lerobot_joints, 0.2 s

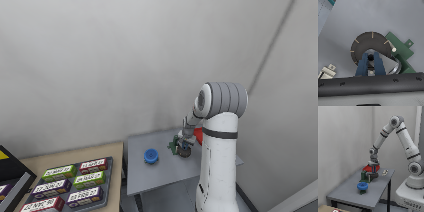R joints 7 24 120 1 35 -152, 500 -56 105, 0 1 -100, 58 81 0, 12. Torso joints 539. Camera 13 147 744, 86 -3 -52, -4 -100 0
{"j1.pos": 7.5, "j2.pos": 24.4, "j3.pos": 120.4, "j4.pos": 0.6, "j5.pos": 35.3, "j6.pos": -152.5, "grip.pos": 11, "t1.pos": 539.4}

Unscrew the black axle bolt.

{"j1.pos": 7.5, "j2.pos": 24.5, "j3.pos": 120.2, "j4.pos": 0.5, "j5.pos": 35.4, "j6.pos": -152.0, "grip.pos": 24, "t1.pos": 539.4}
